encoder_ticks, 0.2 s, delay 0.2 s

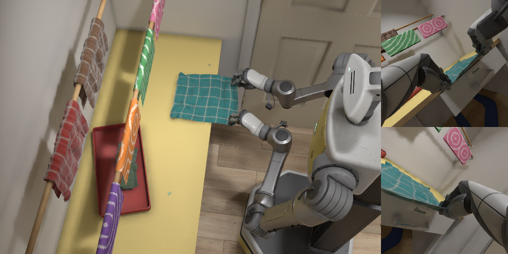R joints -25 36 -23 116 -65 -39 95, 453 -358 779, 64 -17 -75, 72 -18 67, 0, tips 18 48 134, 28 56 136, 7 56 135, -12 52 131. L joints 24 7 -90 96 -57 -78 90, 417 -176 780, 64 -22 -74, -70 24 -67, 0, tips 17 -43 136, 25 -55 136, 6 -55 136, -11 -51 131. Torso joints 701. Base. Camera 349 765 2441, 13 -46 -88, -96 -27 0
1766,2459,1791,3366,1305,1601,3133,0,18,48,134,28,56,136,7,56,135,-12,52,131,2319,2123,1025,3137,1401,1166,3071,0,17,-43,136,25,-55,136,6,-55,136,-11,-51,131,701,0,0,2048

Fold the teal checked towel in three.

1770,2465,1788,3378,1334,1592,3113,0,21,76,120,21,37,128,6,49,131,-12,52,131,2320,2122,1032,3150,1420,1163,3050,0,21,-76,121,21,-37,128,5,-44,131,-11,-52,131,701,0,0,2048
